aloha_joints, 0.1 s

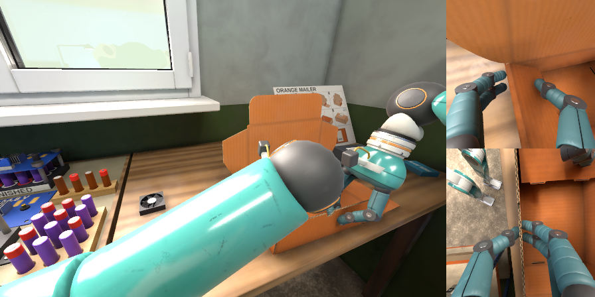R joints 57 43 -38 78 78 -90 7, 497 -178 53, -16 33 -93, 89 45 1, 0, tips 0 -7 144, 12 7 145, -12 7 144. L joints 42 0 -41 91 -24 -87 152, 529 -9 64, 72 14 -68, 20 -98 1, 46, tips 0 32 145, 12 -31 147, -12 -31 146. Torso joints 458. Base. Head 9 24. Camera 196 15 318, 90 15 -40, 16 -99 0
[0.729, 0.007, -0.719, 1.588, -0.421, -1.520, 2.653, 0.36, 0.000, 0.032, 0.145, 0.012, -0.031, 0.147, -0.012, -0.031, 0.146, 0.992, 0.743, -0.662, 1.367, 1.360, -1.563, 0.125, 0.00, 0.000, -0.007, 0.144, 0.012, 0.007, 0.145, -0.012, 0.007, 0.144, 0.458, 0.000, 0.000, 0.000, 0.163, 0.413]

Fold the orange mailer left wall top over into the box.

[0.757, -0.086, -0.672, 1.472, -0.504, -1.579, 2.726, 0.34, 0.000, 0.030, 0.145, 0.012, -0.029, 0.147, -0.012, -0.029, 0.146, 0.985, 0.732, -0.673, 1.348, 1.352, -1.554, 0.116, 0.00, 0.000, 0.015, 0.131, 0.012, -0.009, 0.138, -0.012, -0.007, 0.138, 0.458, 0.000, 0.000, 0.000, 0.163, 0.413]
